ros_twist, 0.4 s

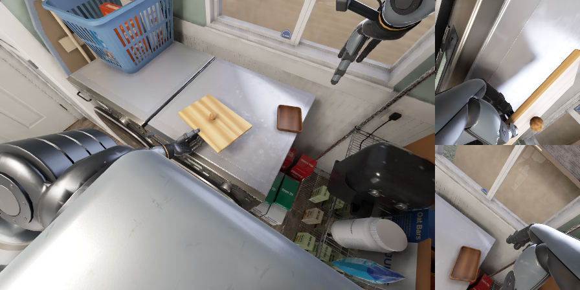R 603 -48 399, 0 0 -100, 100 0 0, 96, tips 17 -13 122, 29 106 123, 6 107 125, -18 107 121. L 373 296 89, 87 -37 32, -30 11 95, 8, tips 17 -33 123, 24 -58 125, 6 -57 124, -13 -53 121. Camera 105 13 671, 40 27 -88, 55 -84 -1

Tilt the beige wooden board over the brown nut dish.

right_twist: {linear: {x: 0.000, y: 0.000, z: 0.000}, angular: {x: 0.00, y: 0.00, z: 0.00}}
right_gripper: {position: 0.096}
right_thumb: {thumb_x: 0.000, thumb_y: 0.000, thumb_z: 0.000}
right_index: {index_x: 0.000, index_y: 0.000, index_z: 0.000}
right_middle: {middle_x: 0.000, middle_y: 0.000, middle_z: 0.000}
right_ring: {ring_x: 0.000, ring_y: 0.000, ring_z: 0.000}
left_twist: {linear: {x: 0.130, y: -0.161, z: -0.006}, angular: {x: 0.08, y: 0.04, z: -0.42}}
left_gripper: {position: 0.000}
left_thumb: {thumb_x: 0.000, thumb_y: 0.000, thumb_z: 0.000}
left_index: {index_x: 0.000, index_y: 0.000, index_z: 0.000}
left_middle: {middle_x: 0.000, middle_y: 0.000, middle_z: 0.000}
left_ring: {ring_x: 0.000, ring_y: 0.000, ring_z: 0.000}
